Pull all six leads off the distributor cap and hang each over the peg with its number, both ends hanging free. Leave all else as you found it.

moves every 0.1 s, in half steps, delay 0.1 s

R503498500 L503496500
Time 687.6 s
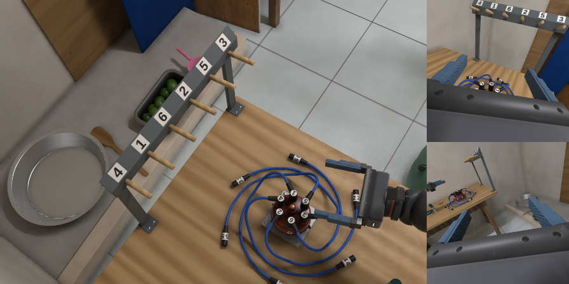C564 R613754515413507452452510587110e740845561 L533743336405507529530506595110e678686252

hold
L503498500
Re506496495 Le487498495
R503498500e510492490 Le486494494
Re513490488 Le483492494
Re516490488 Le483492494
Re517488486 L503498500e482490492
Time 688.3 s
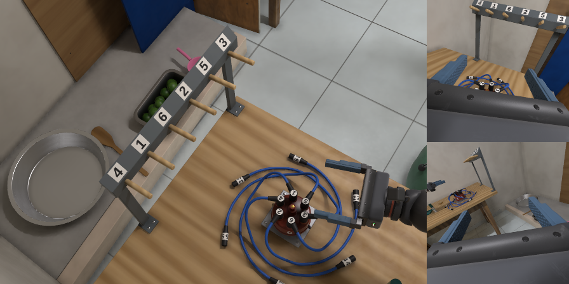C564 R613754515413507452453510587110e742843559 L533744336405507529530506595110e676686251

Re520486484 Le479488492
Re522482482 Le478488491
R503500500e523480481 Le476488489
Re525478480 Le475486491
Re526476478 Le472484491
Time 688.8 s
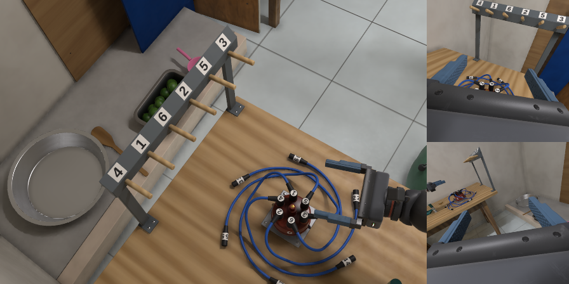C564 R613754515413507452453510587110e748839555 L533744335405507529530506595110e673683249

Re526472478 Le472482491
Re526472478 Le473482492
Re525472480 Le473482492
Re523472481 Le473484492
Re522472480 Le473484492
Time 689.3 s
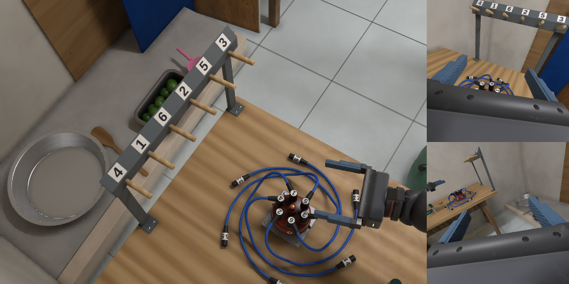C564 R613754515413507452453510588110e756831549 L533744335405507529530506595110e667678246

Re522470480 Le472482493
Re522468480 Le473480495
Re520468481 Le473482495
Re520468481 Le473482495
Re519468482 Le472480496
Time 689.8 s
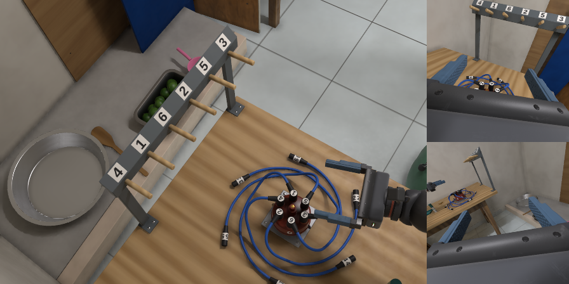C564 R613754515413507452453510587110e763823544 L533744336405507529530506595110e661673244

Re519468482 L503496500e472480496
Re516468482 Le475482496
Re515468484 Le475482496
R503496500e512474486 Le476486498
Re507480490 Le480488499
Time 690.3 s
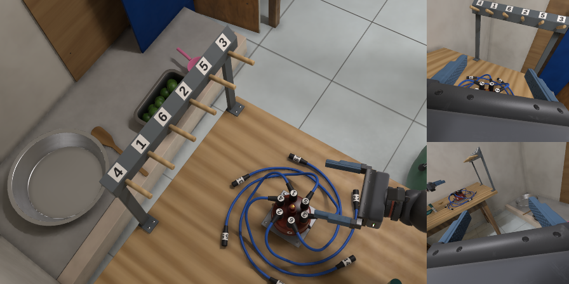C564 R613754515413507452452510587110e769814539 L533744336405507529530506595110e655668243

Re504484493 L503496500e484490501
Re503488494 Le487492501
hold
R503496500e499494499 Le492498500
L503494500
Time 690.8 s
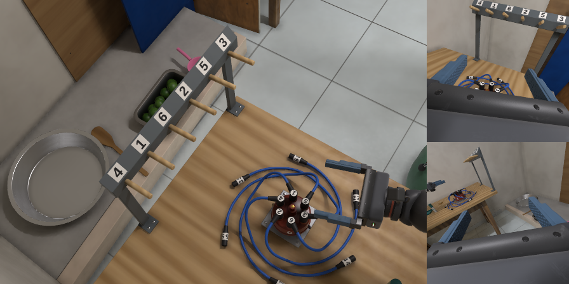C564 R613754515413507452453510588110e771810537 L533744336405507529530506595110e652665243

hold
hold
hold
L494496500507486496494
L486500497515474489487
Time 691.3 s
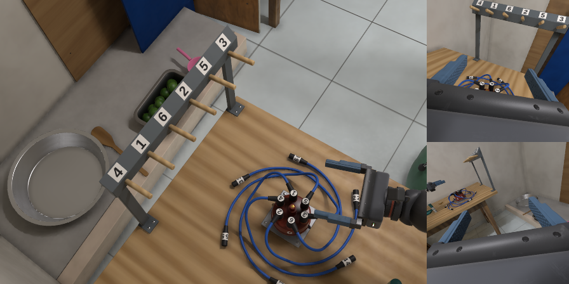C564 R613754515413507452453510588110e771810537 L533744336405507529530506595110e652665243

L483502497516468485500
L483502497516468485494
L486502497515468486500
L486502497516466488493
L486502497516466488500
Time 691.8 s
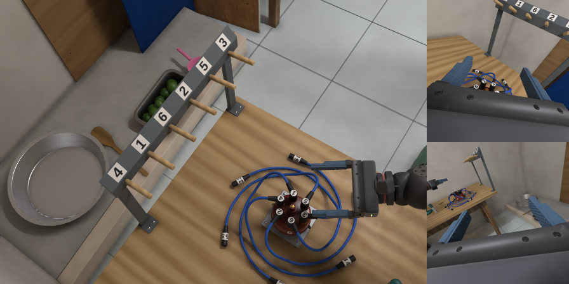C564 R613754515413507452453510587110e771810537 L528745335401517504503490599091e641667244

L486502497516468488494e452534507
L487500498517468486500e454534507
L487500498516468485493e452532510
L487502498515468486500e447534514
L486502500516468488494
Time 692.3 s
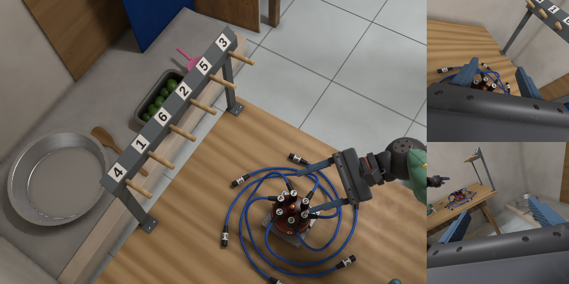C564 R613754515413507452453510588110e771809537 L523746334407531478471477593071e629675246

L489502500516468488500
L489502500517468486493
L489502500517468486500
L492502500515468486494
L492504500515468486500
